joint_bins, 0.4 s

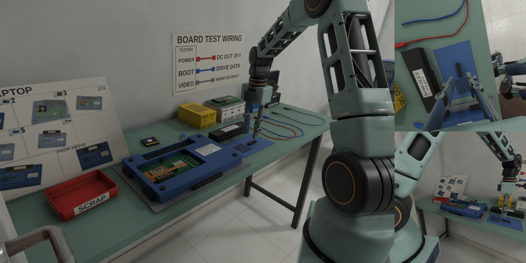R joints 54 29 2 93 -1 57 -121, 351 -412 58, 0 -1 -100, -94 34 0, 34. Torso joints 231. Base. Camera 122 442 440, 44 -80 -42, -87 -49 3

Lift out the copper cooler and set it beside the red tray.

102 106 134 149 126 129 161 104 128 128 128 128
